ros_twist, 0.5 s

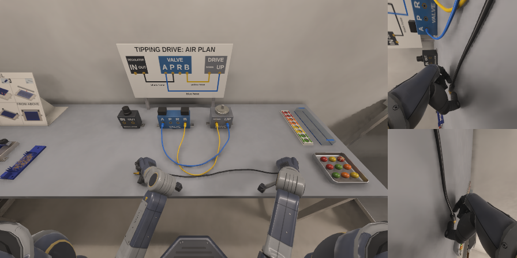R 402 -437 2, 0 -72 -69, 100 1 -2, 14, tips 17 27 106, 17 67 107, 6 44 75, -10 40 66, -21 39 60. L 400 241 1, -3 72 -69, -100 -2 2, 14, tips 17 -27 106, 17 -67 107, 7 -44 74, -10 -40 66, -21 -39 59. Base. Head 0 46. Camera 112 0 588, 70 0 -72, 0 -100 0

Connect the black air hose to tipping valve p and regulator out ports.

right_twist: {linear: {x: -0.001, y: 0.000, z: -0.001}, angular: {x: 0.00, y: 0.00, z: 0.00}}
right_gripper: {position: 0.007}
right_thumb: {thumb_x: 0.001, thumb_y: 0.010, thumb_z: -0.001}
right_index: {index_x: 0.002, index_y: -0.010, index_z: -0.001}
right_middle: {middle_x: 0.000, middle_y: 0.000, middle_z: 0.000}
right_ring: {ring_x: 0.000, ring_y: 0.000, ring_z: 0.000}
right_little: {little_x: 0.000, little_y: 0.000, little_z: 0.000}
left_twist: {linear: {x: -0.002, y: -0.001, z: -0.002}, angular: {x: 0.00, y: 0.00, z: 0.00}}
left_gripper: {position: 0.008}
left_thumb: {thumb_x: -0.001, thumb_y: -0.008, thumb_z: 0.000}
left_index: {index_x: 0.000, index_y: 0.008, index_z: 0.001}
left_middle: {middle_x: 0.000, middle_y: 0.000, middle_z: 0.000}
left_ring: {ring_x: 0.000, ring_y: 0.000, ring_z: 0.000}
left_little: {little_x: 0.000, little_y: 0.000, little_z: 0.000}
cmd_vel: {linear: {x: 0.000, y: 0.000}, angular: {z: 0.000}}
head: {pan: 0.00, tilt: 0.00}
